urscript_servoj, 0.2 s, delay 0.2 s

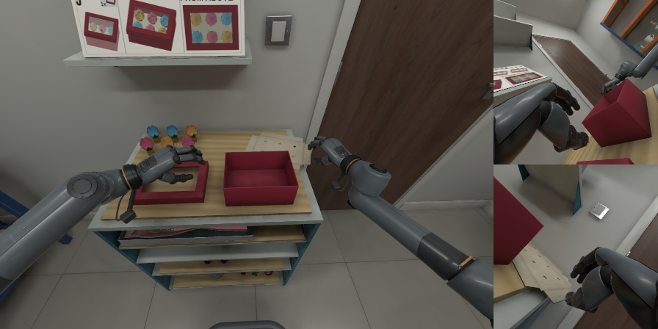R joints 7 56 -25 99 -18 -4 70, 649 -274 57, 65 21 -73, 68 27 68, 27, tips 16 25 123, 26 69 125, 6 69 124, -13 40 67. L joints -4 62 -3 131 114 -26 -53, 507 136 137, 45 -61 -65, -31 58 -75, 46, tips 17 -16 123, 26 -78 125, 6 -78 124, -13 -40 67. Torso joints 565. Base. Head -2 45. Camera 131 -3 523, 71 -2 -71, -3 -100 0
servoj([0.1183, 0.9818, -0.4335, 1.7274, -0.3138, -0.0671, 1.2294]) # right
rq_move(182) # right
set_thumb([0.016, 0.025, 0.123]) # right
set_index([0.026, 0.069, 0.125]) # right
set_middle([0.006, 0.069, 0.124]) # right
set_ring([-0.013, 0.040, 0.067]) # right
servoj([-0.0647, 1.0799, -0.0571, 2.2892, 1.9964, -0.4511, -0.9286]) # left
rq_move(134) # left
set_thumb([0.017, -0.016, 0.123]) # left
set_index([0.026, -0.078, 0.125]) # left
set_middle([0.006, -0.078, 0.124]) # left
set_ring([-0.013, -0.040, 0.067]) # left
set_torso([0.565])
set_base([0.000, 0.000, 0.0000])
set_head([-0.0336, 0.7845])

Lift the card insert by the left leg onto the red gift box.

servoj([0.0708, 0.7914, -0.2759, 1.4943, -0.3301, 0.4560, 1.0035]) # right
set_index([0.025, 0.070, 0.125]) # right
servoj([-0.1217, 0.8083, 0.0308, 2.1974, 2.1599, -0.7057, -1.2731]) # left
rq_move(133) # left
set_index([0.026, -0.077, 0.125]) # left
set_middle([0.006, -0.078, 0.125]) # left
